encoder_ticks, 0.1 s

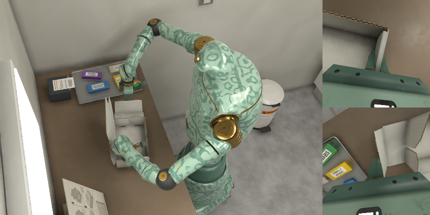R joints 83 51 -96 109 104 -88 85, 432 -224 87, 1 6 -100, 0 100 6, 0. L joints 69 27 -87 83 123 -112 91, 409 143 26, -38 1 -92, 1 100 0, 9. Torso joints 383. Base. Camera 493 993 1705, -12 -57 -81, -99 13 5
2989,2626,950,3286,3235,1047,3020,0,2829,2361,1063,2987,3444,776,3081,9,383,0,0,2048

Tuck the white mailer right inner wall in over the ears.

2925,2718,988,3255,3238,1143,2846,0,2826,2352,1061,2963,3464,767,3071,0,383,0,0,2048
